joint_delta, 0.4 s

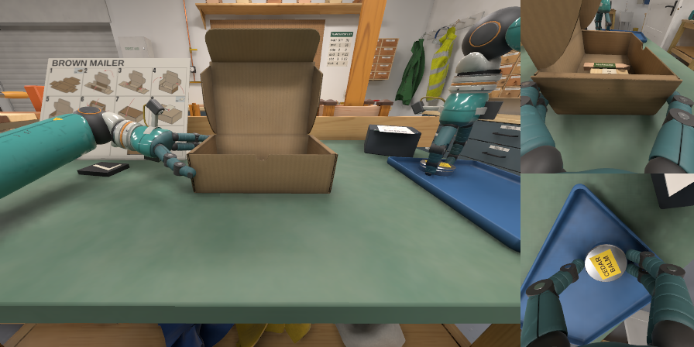R joints 77 70 -55 75 -96 88 -102, 567 -405 872, 2 -3 -100, 55 -83 4, 60, tips 0 -42 146, 12 34 147, -12 35 147. L joints 52 31 -4 69 -76 88 -167, 552 112 895, -3 -96 -26, -100 4 -1, 126, tips 0 89 136, 12 -89 137, -12 -87 138. Torso joints 440. Base. Head 0 24. Camera 197 0 1013, 91 0 -41, 0 -100 0

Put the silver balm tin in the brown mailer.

R500500500500500500500479t500513498i500487498m500487497 Lt500487507i500508504m500508504 B500500500 E500499
